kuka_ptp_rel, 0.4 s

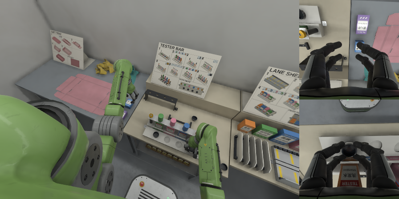R joints -13 -26 53 67 142 115 65, 414 -118 45, 0 0 -100, -1 100 0, 19, tips 19 -17 146, 18 18 146, -18 17 146, -18 -15 145. L joints 20 -7 78 34 48 -132 -61, 507 353 196, 0 0 -100, -1 100 0, 36, tips 19 26 146, 18 -26 146, -18 -26 146, -18 26 147. Torso joints 808. Base. Camera 100 31 847, 55 24 -80, 40 -92 0

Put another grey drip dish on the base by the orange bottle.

R: PTP_REL {A1 0.03, A2 -0.18, A3 0.11, A4 0.17, A5 -0.04, A6 0.09, A7 -0.08}
R: GRIP(4.0)
L: PTP_REL {A1 -0.01, A2 -0.17, A3 0.15, A4 0.08, A5 0.03, A6 -0.05, A7 0.05}
L: GRIP(36.3)
